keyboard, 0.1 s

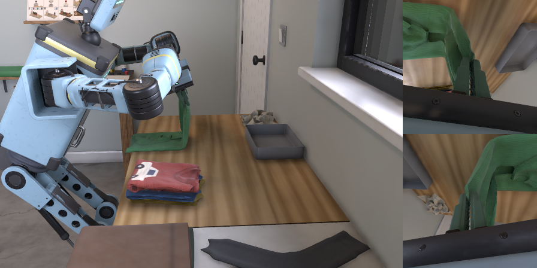R -60 413 1397, 31 89 34, -94 35 -5, 4. L -73 411 1541, 35 89 -30, 93 -36 5, 4. Base. Camera 602, 0 36 93, 100 0 0

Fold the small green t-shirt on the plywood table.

R> a2 x4 L> a2 z2
